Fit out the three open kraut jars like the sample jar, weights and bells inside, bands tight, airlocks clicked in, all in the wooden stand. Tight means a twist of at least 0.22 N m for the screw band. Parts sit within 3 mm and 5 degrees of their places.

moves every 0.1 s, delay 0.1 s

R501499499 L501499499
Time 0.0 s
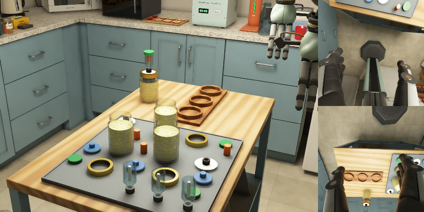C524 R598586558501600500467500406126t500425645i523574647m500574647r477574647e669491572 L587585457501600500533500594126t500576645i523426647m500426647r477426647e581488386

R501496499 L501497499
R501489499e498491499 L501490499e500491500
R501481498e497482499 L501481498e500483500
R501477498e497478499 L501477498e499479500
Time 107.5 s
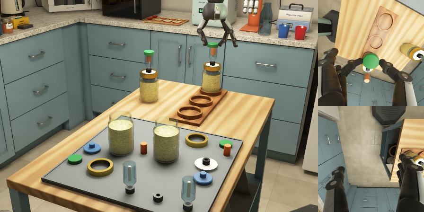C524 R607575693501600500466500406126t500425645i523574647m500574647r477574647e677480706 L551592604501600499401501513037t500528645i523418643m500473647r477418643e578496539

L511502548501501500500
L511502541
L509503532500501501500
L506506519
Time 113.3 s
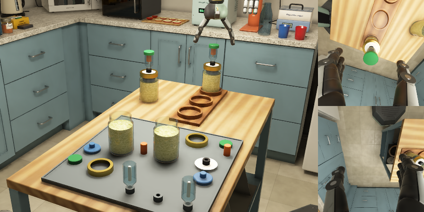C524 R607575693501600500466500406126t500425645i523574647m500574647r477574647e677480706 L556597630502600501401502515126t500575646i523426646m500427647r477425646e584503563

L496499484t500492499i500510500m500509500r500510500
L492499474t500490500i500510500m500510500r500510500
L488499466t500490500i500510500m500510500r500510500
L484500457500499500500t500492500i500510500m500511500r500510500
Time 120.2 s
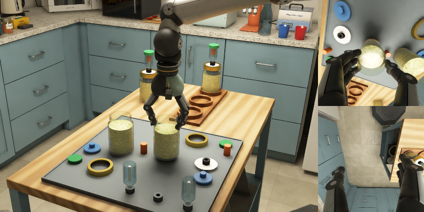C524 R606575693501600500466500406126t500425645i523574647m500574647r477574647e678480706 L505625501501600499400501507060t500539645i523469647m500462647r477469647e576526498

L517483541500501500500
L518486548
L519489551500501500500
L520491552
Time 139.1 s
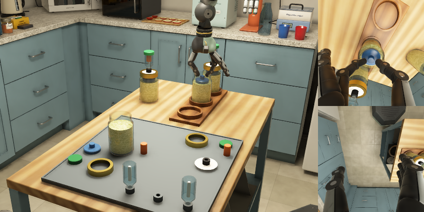C524 R607575693501600500466500406126t500425645i523574647m500574647r477574647e677480706 L543623603502600500401502511020t500520644i523404635m500482646r477404634e573521541

L501490498m500498500r500497498
L500486495t500504500i500498499m500496500r500499499
L500487487t500507500i500498499m500493500r500498499
L498489476500502500500i500499499
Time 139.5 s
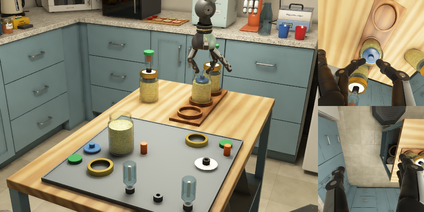C524 R607575694501600500466500406126t500425645i523574647m500574647r477574647e677480706 L542619601502600500401502511025t500522645i523398630m500479647r477399631e573519540

L496491465500503500500r500498498
L495494456500503500500i500499499m500499500
L494497450500503500500i500498498e501492461
L495499447500503500500
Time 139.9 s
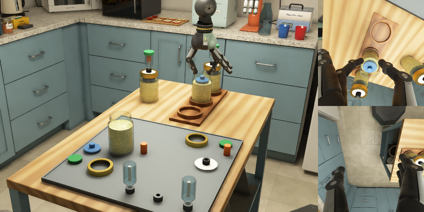C524 R607575693501600500466500406126t500425645i523574647m500574647r477574647e677480706 L540616586502600500401502514035t500527645i523401632m500474647r477398629e572516527

L495499446500504500500i500496496
L495499446500504500500i500496496
L496499447500503500500
L496500446500503500500
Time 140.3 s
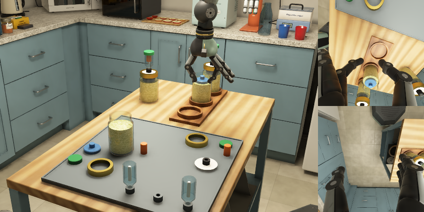C524 R607575693501600500466500406126t500425645i523574647m500574647r477574647e678480706 L537616563501600500402501520035t500527645i523401632m500474647r477398629e574513508

L497500447499504500500e511497467
L497500447499504500500e512497469
L497501448500504500500e513500470
L498503447500503500500
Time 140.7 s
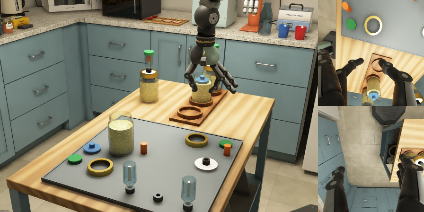C524 R607575693501600500466500406126t500425645i523574647m500574647r477574647e677479706 L536616540501600500403501525035t500527645i523401632m500474647r477398629e580512492

L499505448500503500500
L499508449500504501500
L499511448500504501500e515515474
L499514449499503500500
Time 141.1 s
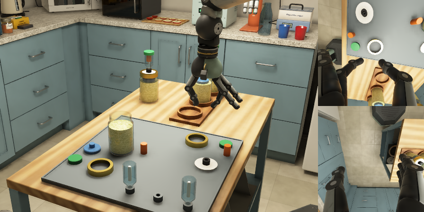C524 R607575693501600500466500406126t500425645i523574647m500574647r477574647e677480706 L534619517501600500405501531035t500527645i523401632m500474647r477398629e587515478

L500518451499503500500
L500523454500504501500e510517486
L501528457500504501500e509521487
L502530465500503501500e506521492
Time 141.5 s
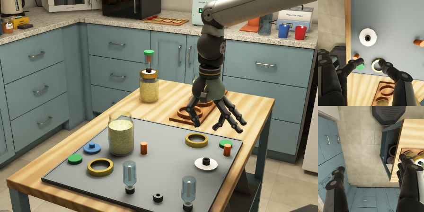C524 R606575693501600500466500406126t500425645i523574647m500574647r477574647e677480706 L534627499501600500406501535035t500527645i523401632m500474647r477398629e593521469

L501531477500502501500
L501527488499502500500
L501519496
L501511500
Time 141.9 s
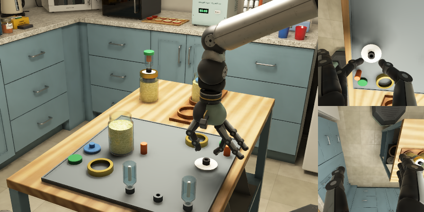C524 R607575693501600500466500406126t500425645i523574647m500574647r477574647e677479706 L534640487501600500408501539035t500527645i523401632m500474647r477398629e594529467

L502503500500500501500
hold
hold
L501499501
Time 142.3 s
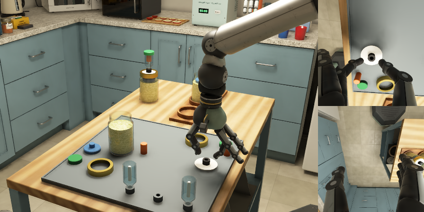C524 R607575693501600500466500406126t500425645i523574647m500574647r477574647e677479706 L534643487500600500408501540035t500527645i523401632m500474647r477398629e594530468

hold
hold
L501499502
hold
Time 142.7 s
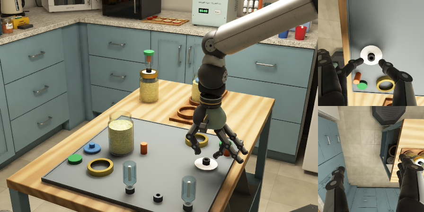C524 R606575693501600500466500406126t500425645i523574647m500574647r477574647e677479706 L534643487500600500408501539035t500527645i523401632m500474647r477398629e593530468

hold
L501499501
L501501500
L501503500
L502507500
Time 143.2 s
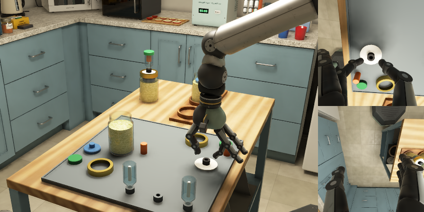C524 R607575693501600500466500406126t500425645i523574647m500574647r477574647e677479706 L534643488500600500408501539035t500527645i523401632m500474647r477398629e593530468

L502509500t500499500i500496497m500502500
L501508500t500496500m500505500
L501507501m500505500
L501505501t500496500m500505500
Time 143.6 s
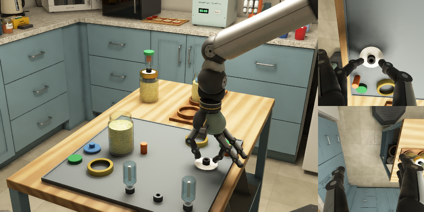C524 R606575693501600500466500406126t500425645i523574647m500574647r477574647e677479706 L534647487501600500408501539032t500526645i523399630m500476647r477398629e592532469

L501502500t500496500m500505500
Lt500496500m500505500
Lt500496500m500505500
Lt500496500m500505500
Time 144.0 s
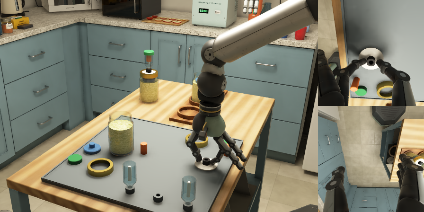C524 R606575693501600500466500406126t500425645i523574647m500574647r477574647e677479706 L534649488500600500408501539022t500522645i523397629m500482647r477398629e592533470

Lt500501500m500502499
Lt500497499i500502502m500506497r500502502
Lt500495498i500506505m500509496r500506505
Lm500507497
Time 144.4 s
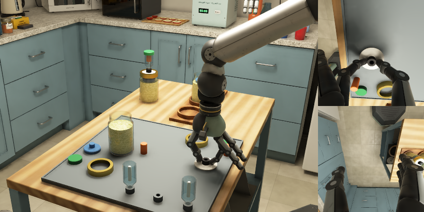C524 R606575693501600500466500406126t500425645i523574647m500574647r477574647e677479706 L534649487500600500408501539019t500521645i523398629m500485646r477398629e592533470

Li500506505m500507498r500506505
Li500506505r500506505
L502498499i500506505r500507505
Li500504503r500505503
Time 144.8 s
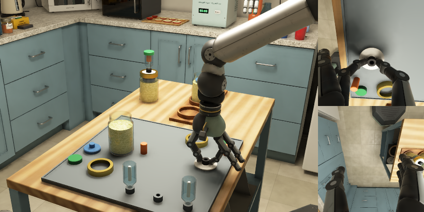C524 R606575693501600500466500406126t500425645i523574647m500574647r477574647e677479706 L534649487500600500408501539017t500520644i523404635m500485646r477405635e592533470

hold
L501499501r500504502
Lr500506503
L501496501r500506504
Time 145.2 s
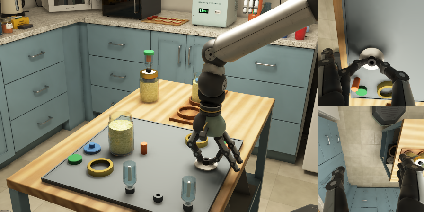C524 R606575693501600500466500406126t500425645i523574647m500574647r477574647e677479706 L534649487500600500408501539017t500520644i523409638m500485646r477411639e592532469

L501490500
L501481502
L502471506
L503465514
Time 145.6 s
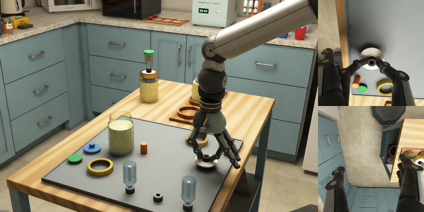C524 R606575693501600500466500406126t500425645i523574647m500574647r477574647e677479706 L534645488500600500408500539017t500520644i523409638m500485646r477416643e593531468

L503461524r500499499
L502461533
L503466539e491485511
L503470545r500502501
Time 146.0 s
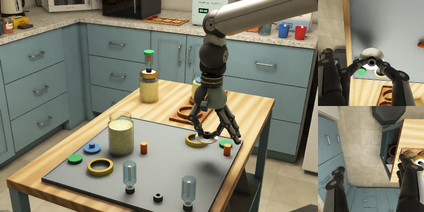C524 R607574693501600500466500406126t500425645i523574647m500574647r477574647e677479706 L535630497500600500408500539017t500520644i523409638m500485646r477416642e594525467

L504474547500499499500
L504478549
L504482549
L505485551500500500500e482489528
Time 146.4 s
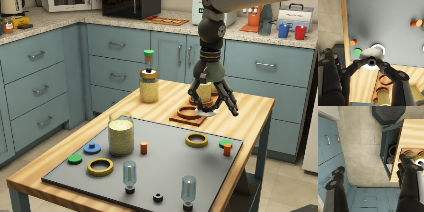C524 R606575693501600500466500406126t500425645i523574647m500574647r477574647e677480706 L536618517500600500408500539017t500520644i523409638m500485646r477418643e589520474

L505487551e481484534
L505489551e482487535
L505492552e483493536
L505495552e484496538
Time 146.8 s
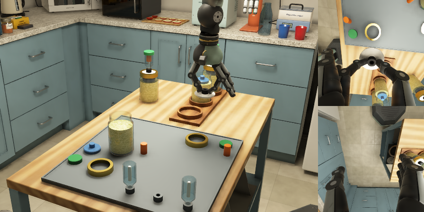C524 R606575693501600500466500406126t500425645i523574647m500574647r477574647e677480706 L537614536500600499408501539017t500520644i523409638m500485646r477418643e582515487

L505496553501499500500
L505498552e487496543
L506499553e489492548
L505499552
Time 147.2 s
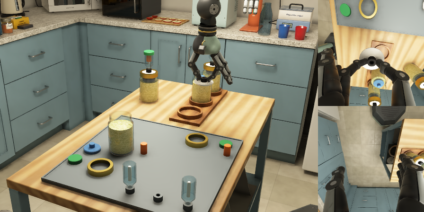C524 R606575693501600500466500406126t500425645i523574647m500574647r477574647e677480706 L539612562501600500407501538017t500520644i523409638m500485646r477418643e576513503

L506500552
L506501550
L505501548
L506502545
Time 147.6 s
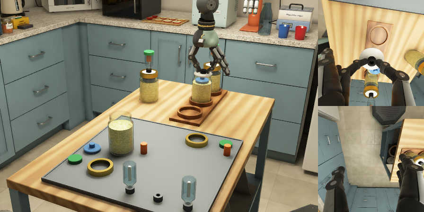C524 R607575693501600500466500406126t500425645i523574647m500574647r477574647e677480706 L541612585501600500407501538017t500520644i523409638m500485646r477418643e573513523

L505503537500499500500
L504504526
L503507514
L501507505
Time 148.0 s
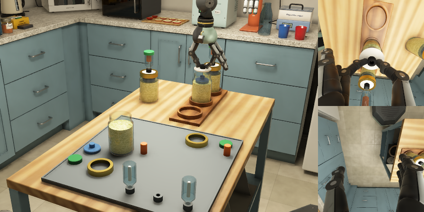C524 R607575694501600500466500406126t500425645i523574647m500574647r477574647e677480706 L543614602501600500407501537017t500520644i523409638m500485646r477418643e573515539

L500503500501500501500
hold
hold
hold
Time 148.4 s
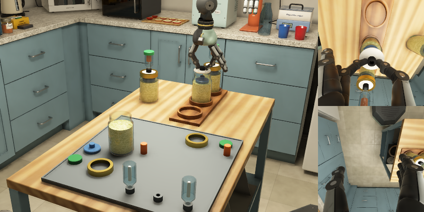C524 R607575693501600500466500406126t500425645i523574647m500574647r477574647e677480706 L543616603500600500407500537017t500520644i523409638m500485646r477418643e573517540

hold
hold
L501500497
hold
hold
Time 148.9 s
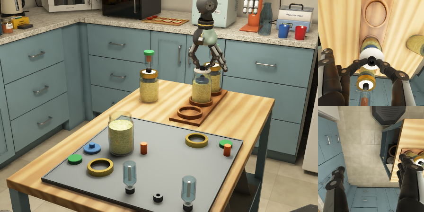C524 R607575694501600500466500406126t500425645i523574647m500574647r477574647e678480706 L543616603500600500407500537017t500520644i523409638m500485646r477418643e573517540

hold
L501502498499500499500
L502505497
L502506498
